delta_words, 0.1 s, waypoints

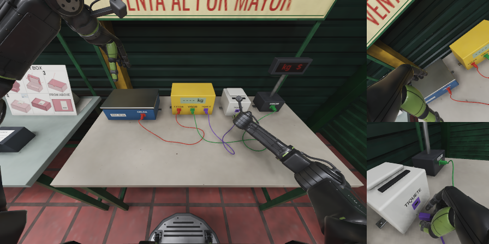R 330 514 554, -17 72 68, 97 0 24, 14, tips 15 26 124, 15 67 126, 6 44 74, -10 40 66, -21 39 60. L -222 183 440, 0 100 0, 0 0 -100, 96, tips 15 12 123, 21 -106 124, 4 -106 125, -13 -107 122, -28 -104 102. Base. Camera 1342, 0 71 70, 100 0 0

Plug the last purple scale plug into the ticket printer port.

R right 2 down 8 away 2 tipaway 0 close 1t499500500i500500500m500500500r500500500l500500500 L right 0 B500500500
